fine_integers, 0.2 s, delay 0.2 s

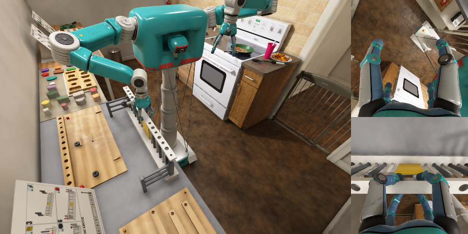R 331 -322 183, 0 -1 -100, -73 69 -1, 42, tips 0 -28 123, 28 0 122, 0 27 122, -27 0 122. L 330 151 446, 0 0 -100, 0 -100 0, 126, tips 0 73 123, 73 0 123, 0 -73 123, -73 0 123. Base. Camera 943 -499 764, -62 37 -69, 50 87 3
33087,-32225,18320,12416,-28826,184,4169,0,-2785,12258,2763,0,12247,0,2724,12234,-2689,0,12245,33016,15076,44592,-31409,-26,20,12610,0,7268,12314,7279,0,12309,0,-7279,12309,-7279,0,12309,0,0,0

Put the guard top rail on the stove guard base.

32958,-32234,17320,12426,-28835,180,2692,0,-334,11004,-537,-300,10346,200,-476,10434,510,-300,10446,32969,15075,44560,-31408,-27,2,12610,0,7273,12311,7279,0,12308,0,-7278,12309,-7280,0,12308,1,-1,0
